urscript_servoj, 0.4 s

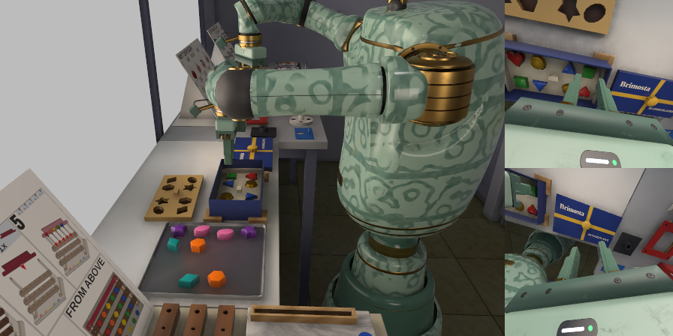R joints 123 66 -103 126 141 -112 66, 380 -282 1072, 0 0 -100, 50 -87 0, 36. L joints 95 -3 -98 82 118 -98 113, 431 -87 937, 1 -1 -100, -5 -100 1, 29. Torso joints 324. Base. Camera 332 873 1367, 4 -90 -43, -100 -3 -1
servoj([2.1381, 1.1526, -1.7946, 2.2061, 2.4530, -1.9597, 1.1603]) # right
rq_move(172) # right
servoj([1.6541, -0.0532, -1.7026, 1.4306, 2.0574, -1.7158, 1.9669]) # left
rq_move(189) # left
set_torso([0.324])
set_base([0.000, 0.000, 0.0000])

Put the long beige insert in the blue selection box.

servoj([1.6547, -0.0205, -1.6392, 1.4012, 2.0935, -1.8006, 1.6550]) # left
set_base([0.000, 0.000, 0.0002])
